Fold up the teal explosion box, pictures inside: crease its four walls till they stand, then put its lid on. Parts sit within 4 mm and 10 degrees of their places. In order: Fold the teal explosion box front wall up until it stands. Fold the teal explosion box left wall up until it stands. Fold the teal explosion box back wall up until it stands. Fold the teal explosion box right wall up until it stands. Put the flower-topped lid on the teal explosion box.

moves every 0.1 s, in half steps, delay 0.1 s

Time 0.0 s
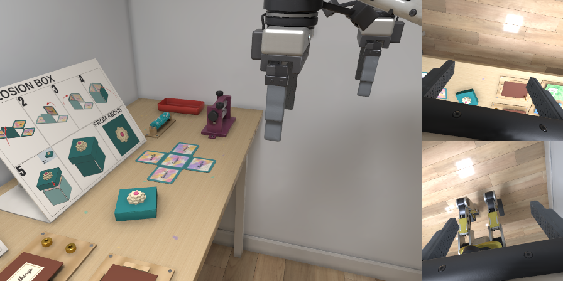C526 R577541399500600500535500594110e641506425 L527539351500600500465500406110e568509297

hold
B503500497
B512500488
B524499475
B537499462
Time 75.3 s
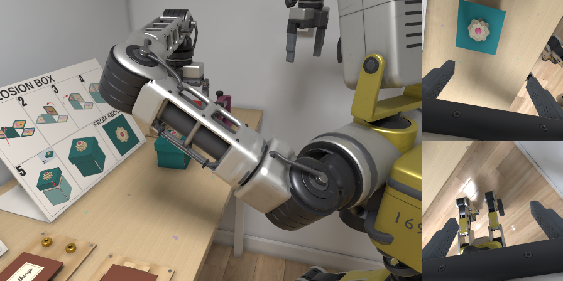C526 R566541466500600500578500562110e634506456 L483569432500600500598500482109e473526361

hold
hold
hold
hold
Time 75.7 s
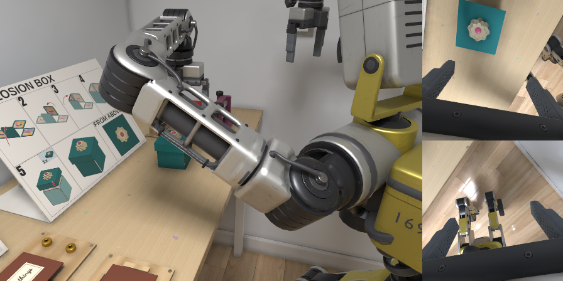C526 R566541466500600500578500562110e634506456 L483569432500600500598500482109e473526361

hold
hold
hold
hold
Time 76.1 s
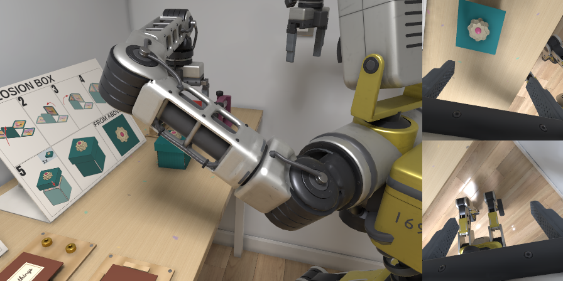C526 R566541466500600500578500562110e634506456 L483569432500600500598500482109e473526361

done
